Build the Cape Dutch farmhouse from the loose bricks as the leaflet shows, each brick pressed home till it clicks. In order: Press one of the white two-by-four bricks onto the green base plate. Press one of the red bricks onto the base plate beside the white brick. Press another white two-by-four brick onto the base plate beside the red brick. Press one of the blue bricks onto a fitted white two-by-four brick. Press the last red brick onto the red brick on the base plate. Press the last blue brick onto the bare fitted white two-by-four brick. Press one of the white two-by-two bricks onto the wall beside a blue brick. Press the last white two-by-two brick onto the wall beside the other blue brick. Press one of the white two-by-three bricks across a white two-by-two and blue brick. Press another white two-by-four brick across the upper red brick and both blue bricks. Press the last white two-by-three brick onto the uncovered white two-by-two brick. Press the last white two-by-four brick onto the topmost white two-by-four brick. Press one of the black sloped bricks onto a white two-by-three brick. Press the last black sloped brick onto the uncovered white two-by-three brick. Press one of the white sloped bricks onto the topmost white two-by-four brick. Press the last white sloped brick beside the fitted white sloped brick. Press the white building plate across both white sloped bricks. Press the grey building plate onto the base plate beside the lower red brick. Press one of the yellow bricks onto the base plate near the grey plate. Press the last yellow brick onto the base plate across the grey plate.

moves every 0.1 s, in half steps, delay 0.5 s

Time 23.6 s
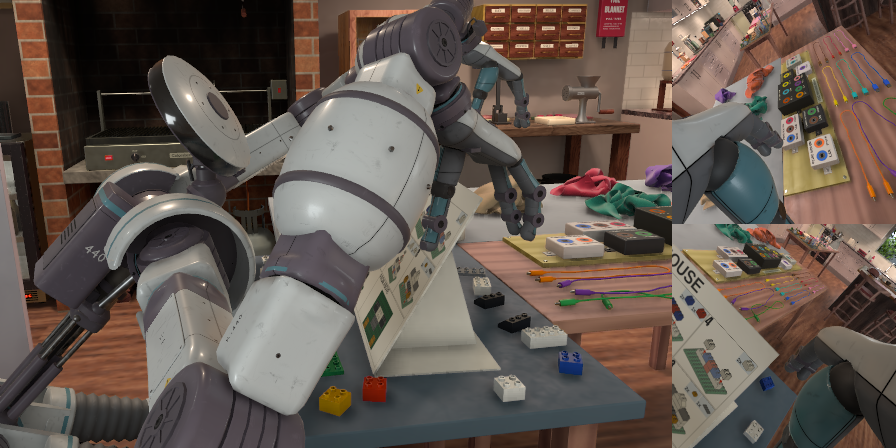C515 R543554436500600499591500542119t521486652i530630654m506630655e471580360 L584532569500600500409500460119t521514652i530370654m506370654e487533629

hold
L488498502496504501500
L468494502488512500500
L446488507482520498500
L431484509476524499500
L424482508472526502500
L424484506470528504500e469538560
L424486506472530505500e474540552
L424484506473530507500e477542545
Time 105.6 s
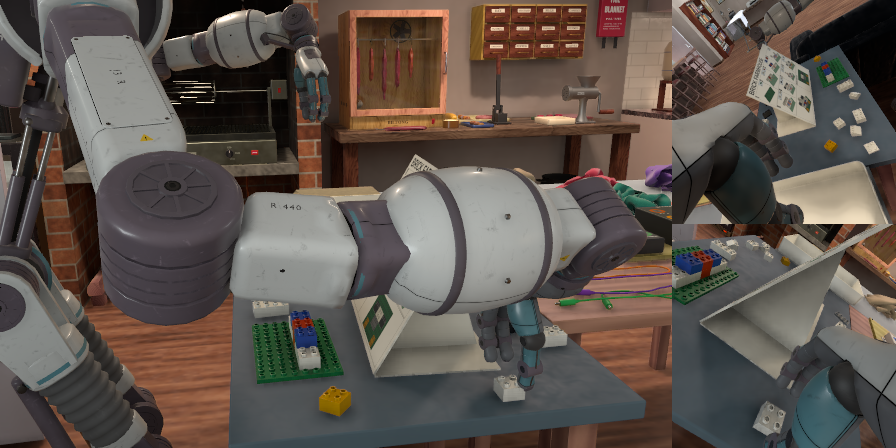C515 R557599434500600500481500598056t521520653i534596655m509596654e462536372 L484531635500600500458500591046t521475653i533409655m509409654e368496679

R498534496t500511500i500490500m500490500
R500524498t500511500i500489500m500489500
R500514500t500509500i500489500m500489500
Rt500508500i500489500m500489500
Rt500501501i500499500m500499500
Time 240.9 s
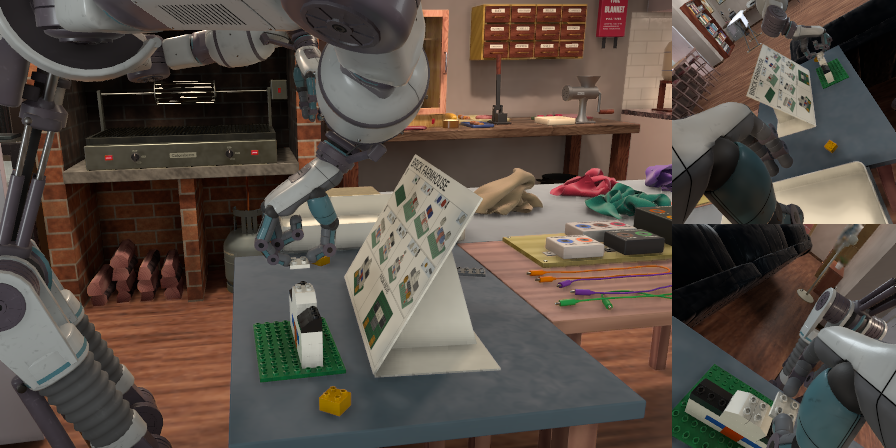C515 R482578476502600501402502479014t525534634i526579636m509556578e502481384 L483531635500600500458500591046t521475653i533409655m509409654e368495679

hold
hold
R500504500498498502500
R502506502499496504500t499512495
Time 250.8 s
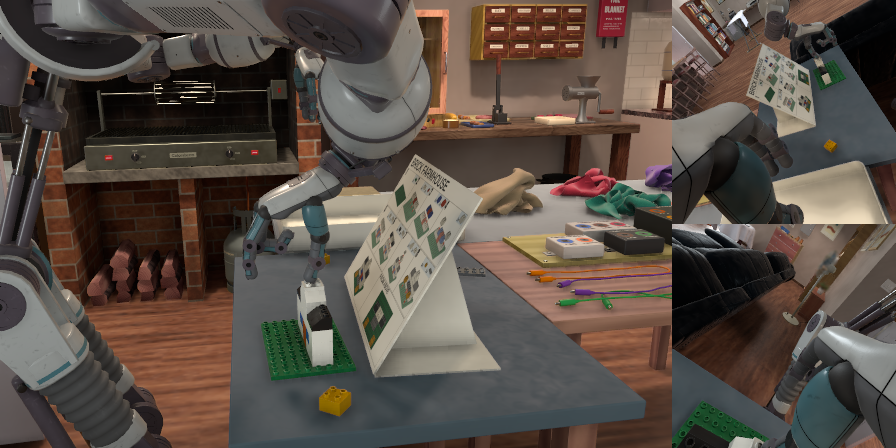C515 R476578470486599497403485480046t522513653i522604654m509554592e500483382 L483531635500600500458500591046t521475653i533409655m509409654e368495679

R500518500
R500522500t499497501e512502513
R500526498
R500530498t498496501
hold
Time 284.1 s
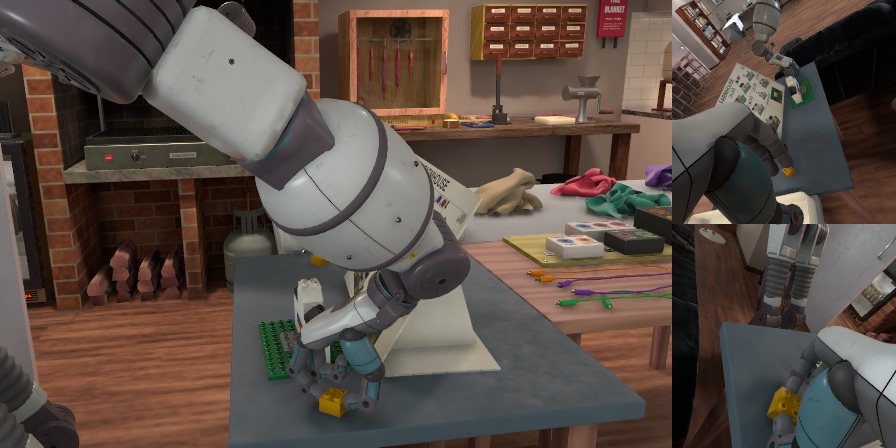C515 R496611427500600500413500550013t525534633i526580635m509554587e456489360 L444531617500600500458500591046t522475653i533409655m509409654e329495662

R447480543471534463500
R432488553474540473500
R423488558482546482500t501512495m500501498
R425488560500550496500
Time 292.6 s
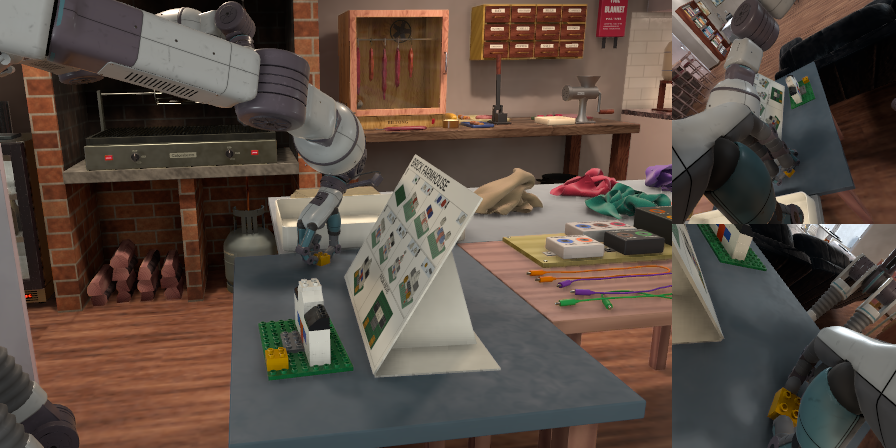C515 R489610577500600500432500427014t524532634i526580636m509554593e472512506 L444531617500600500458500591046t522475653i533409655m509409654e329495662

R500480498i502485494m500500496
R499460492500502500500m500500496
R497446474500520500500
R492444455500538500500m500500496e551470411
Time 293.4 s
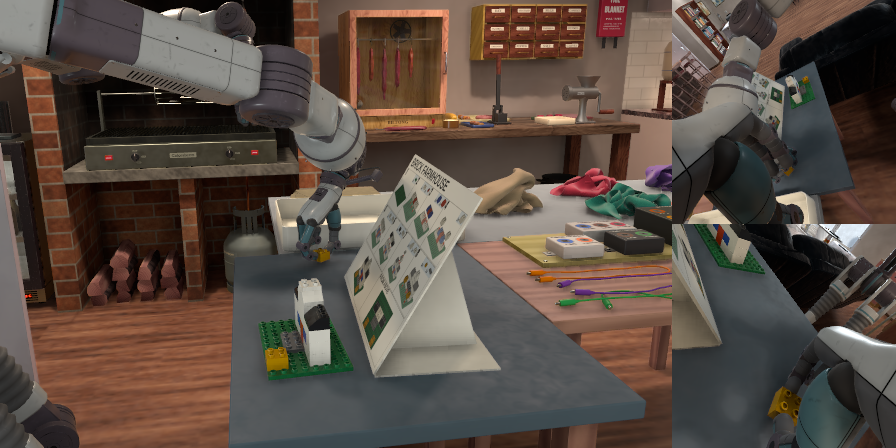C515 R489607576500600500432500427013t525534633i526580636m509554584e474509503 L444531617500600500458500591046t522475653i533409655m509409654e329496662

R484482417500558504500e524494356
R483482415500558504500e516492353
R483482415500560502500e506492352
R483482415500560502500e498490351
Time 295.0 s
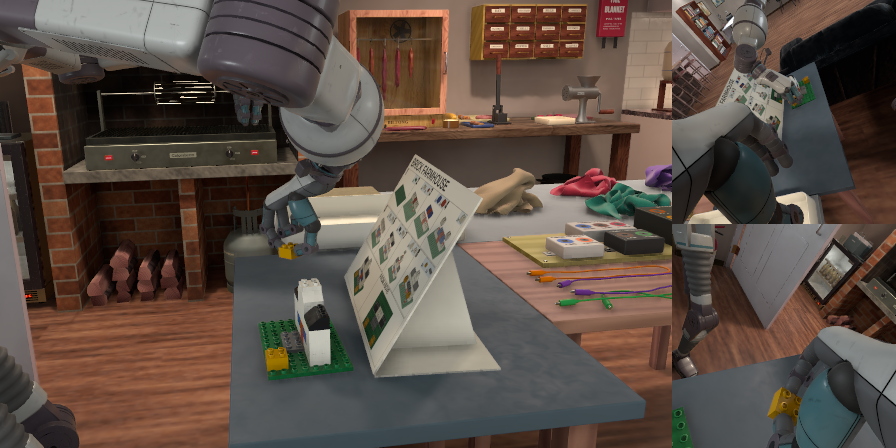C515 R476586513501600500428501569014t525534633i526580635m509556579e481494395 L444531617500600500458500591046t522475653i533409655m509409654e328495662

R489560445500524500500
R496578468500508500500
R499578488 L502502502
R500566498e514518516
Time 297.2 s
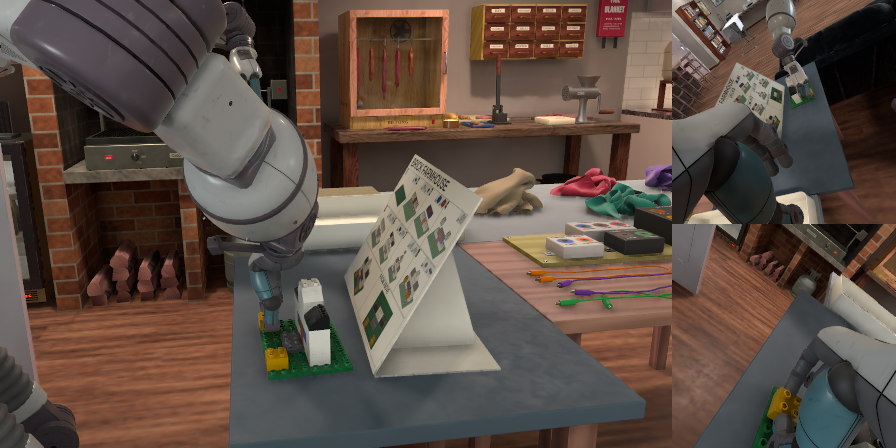C515 R468607485502600503481498598014t525534633i526580635m509556579e459495365 L444531617500600500458500591046t522475653i533409655m509409654e329495662

hold
hold
R500508500t500509497i502489496
R500502500t500503499i501496499
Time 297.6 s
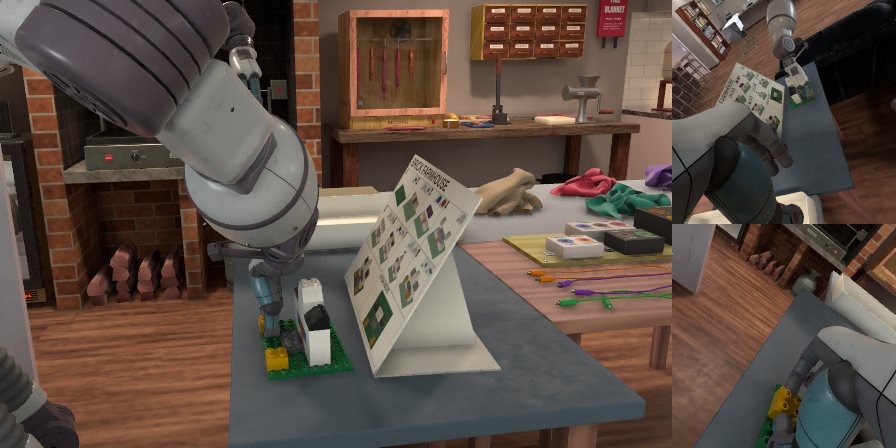C515 R468609485502600503481497598014t525534633i526580635m509556579e460496365 L444531617500600500458500591046t522475653i533409655m509409654e329495661

R500500500t500499500i499500500
R500500500i500501500
R500500500500500500500t500498500
Ri500501500
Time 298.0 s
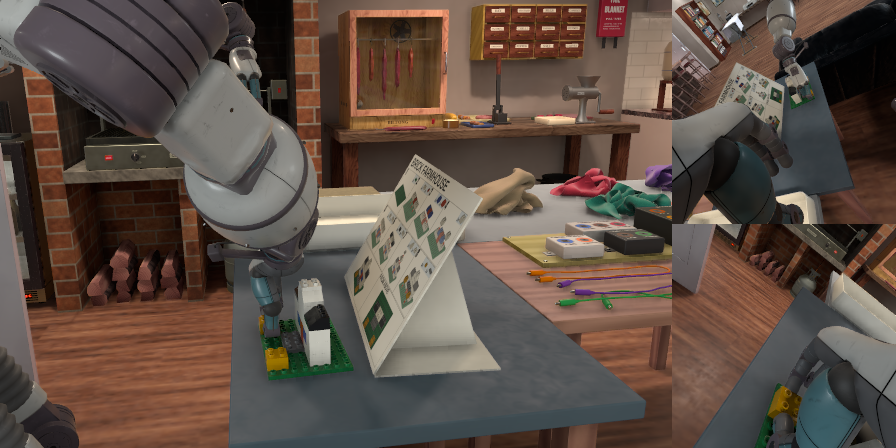C515 R468610485502600503481497598014t525534633i526580635m509556579e460496365 L444531617500600500458500591046t522475653i533409655m509409654e329495662

Rt500497500i500503500
R500498500t500492501i499508499m500499504
R500492500t499490502i498511499m500500507
R500484500t499494501i499508500m500500507
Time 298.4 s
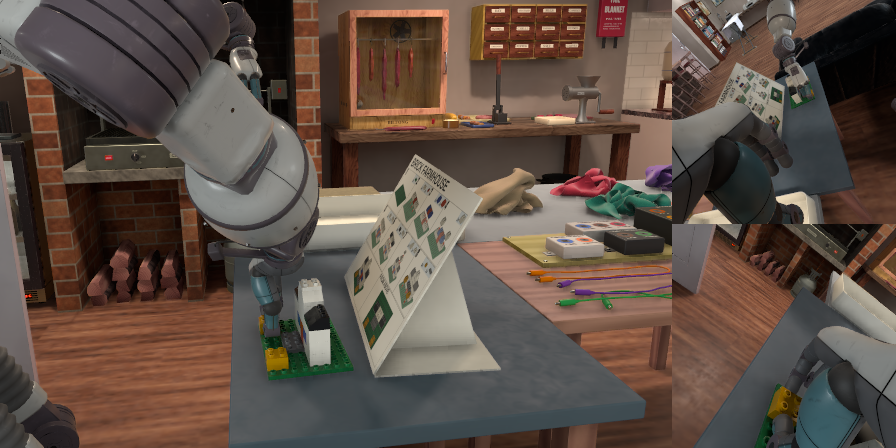C515 R468609485501600503481497598016t525533633i526582635m509556579e459496365 L444531617500600500458500591046t522475653i533409655m509409654e329496662

R502468502t499499499m500500508
R502452504m500500506
R508432515500504500500t500501499m500499506e497474492
R516418528498510502500e504472498
R524410547498518502500e513476508
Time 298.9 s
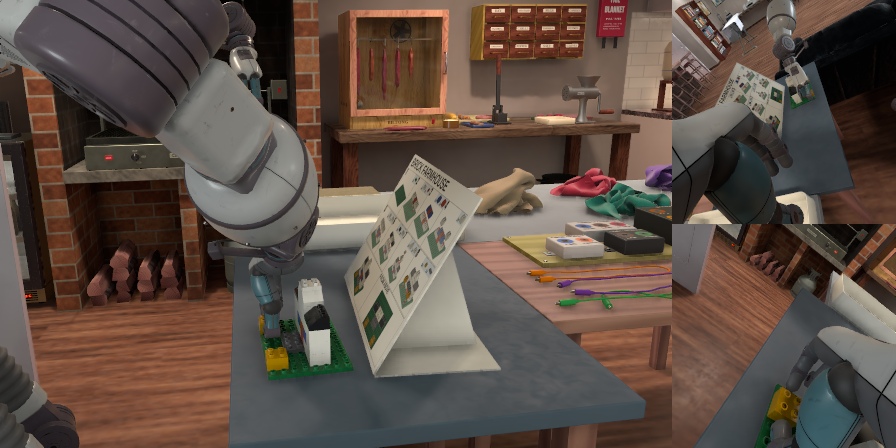C515 R468609485501600503481497598027t525525634i525589635m509555582e459496365 L444531617500600500458500591046t522475653i533409655m509409654e329495662

R532412561498526502500e523482519
R537414568498530500500e530484529
R539416572498532500500e535486536
R539416574500532502500e537486542
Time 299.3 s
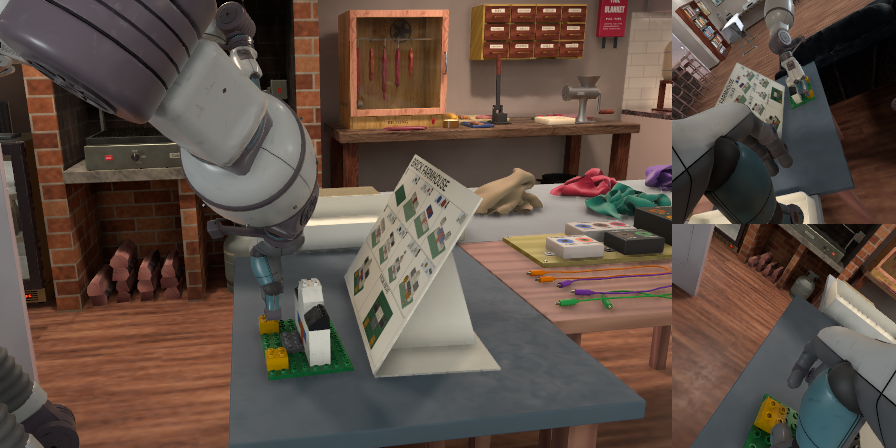C515 R469599486502600503482497598030t524524633i525593635m509555591e458492363 L444531617500600500458500591046t522475653i533409655m509409654e329495662

R539420572500532502500e540486547
R539420570500532500500
R537424568500530500500
R531438557500524500500
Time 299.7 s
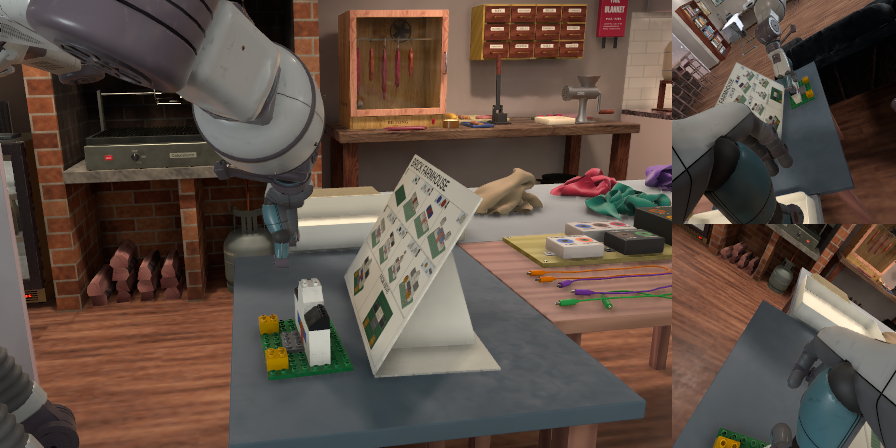C515 R475581498501600501499499600029t524524633i525593635m509554593e462488366 L444531617500600500458500591046t522475653i533409655m509409654e329496662

R523454541500518500500
R513474523500510500500
hold
hold
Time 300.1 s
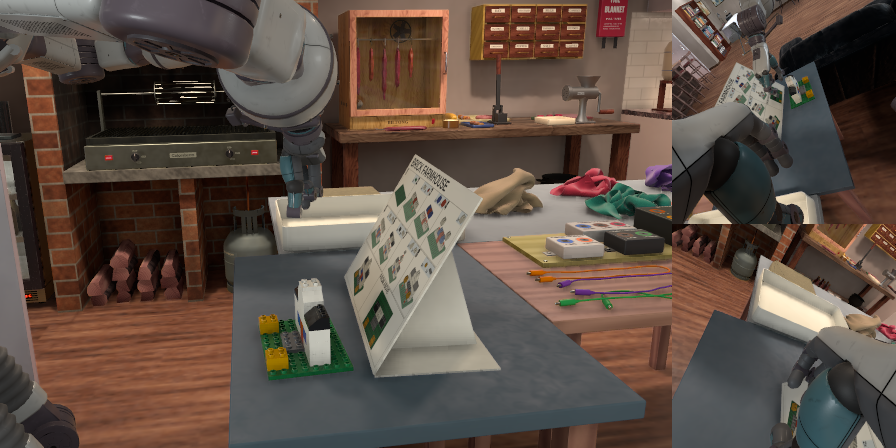C515 R483564512500600500522500598029t524524633i525593635m509554593e470485376 L444531617500600500458500591046t522475653i533409655m509409654e329495662

hold
hold
hold
R500500500
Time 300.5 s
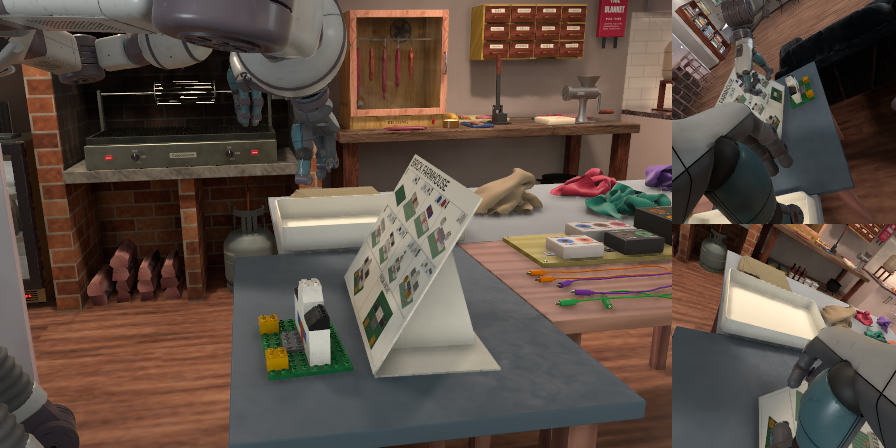C515 R488554522500600500535500594029t524524633i525593635m509554593e476483384 L444531617500600500458500591046t522475653i533409655m509409654e329495662

hold
hold
hold
hold
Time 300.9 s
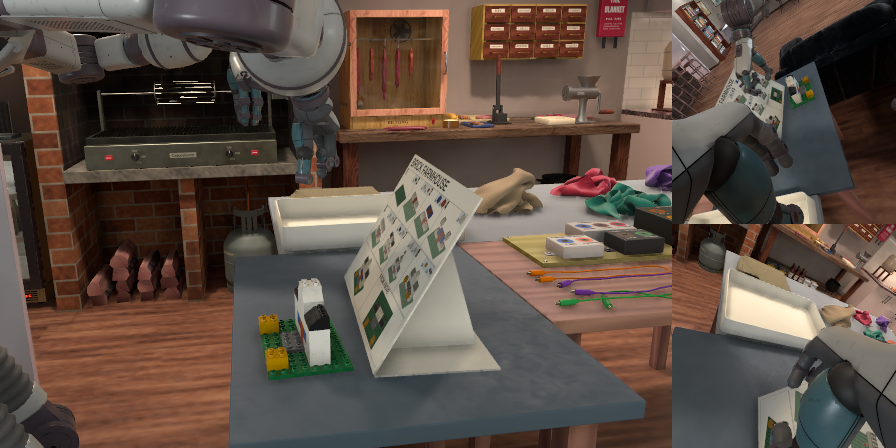C515 R489554521500600500535500594029t524524633i525593635m509554593e476483384 L444531617500600500458500591046t522475653i533409655m509409654e329495662

hold
hold
hold
hold
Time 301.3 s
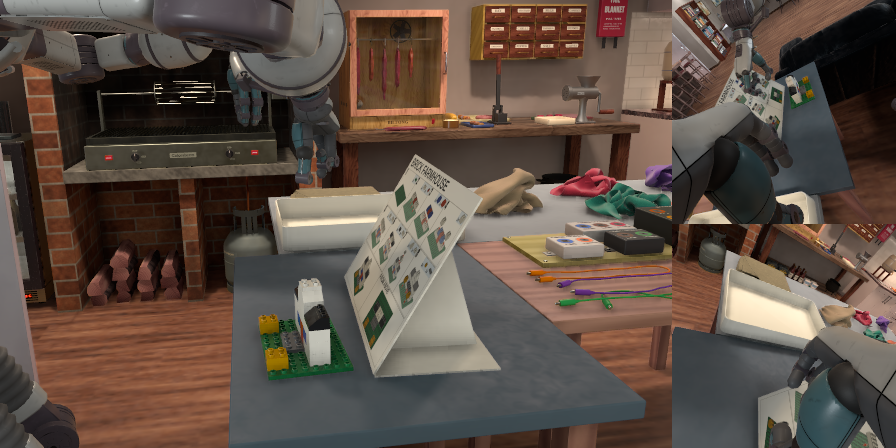C515 R489554522500600500535500594029t524524633i525593635m509554593e476483384 L444531617500600500458500591046t522475653i533409655m509409654e328495662

hold
hold
hold
hold
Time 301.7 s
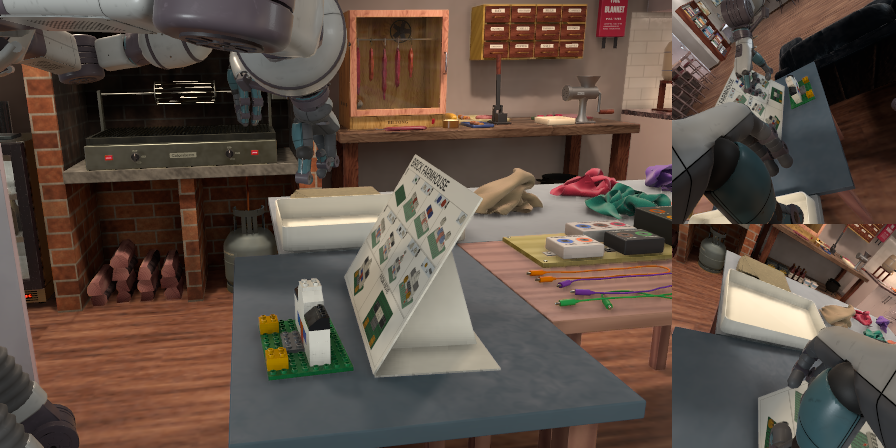C515 R489554521500600500535500594029t524524633i525593635m509554593e476483384 L444531617500600500458500591046t522475653i533409655m509409654e329495662

done
